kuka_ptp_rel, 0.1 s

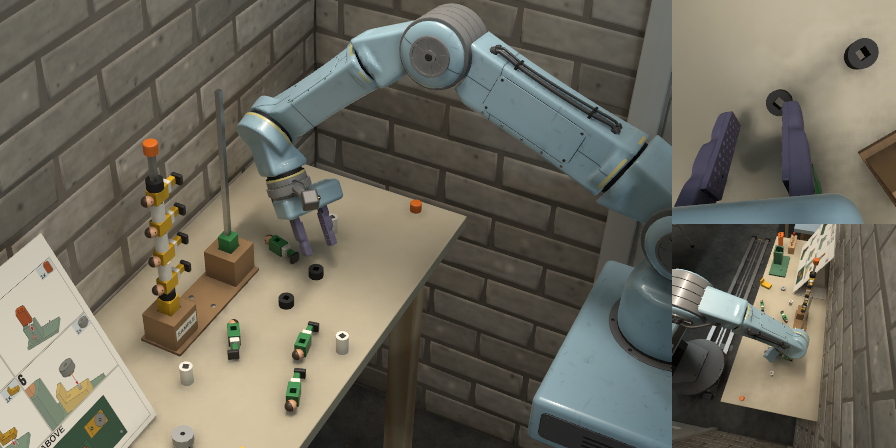R joints 5 63 11 72 -21 88 -1, 606 48 57, -47 23 -85, 43 90 1, 35. Torso joints 506. Camera -48 1194 1150, 37 -69 -62, -88 -47 1

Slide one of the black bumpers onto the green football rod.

PTP_REL {A1 -0.15, A2 0.79, A3 0.00, A4 0.10, A5 0.60, A6 -1.28, A7 0.63}
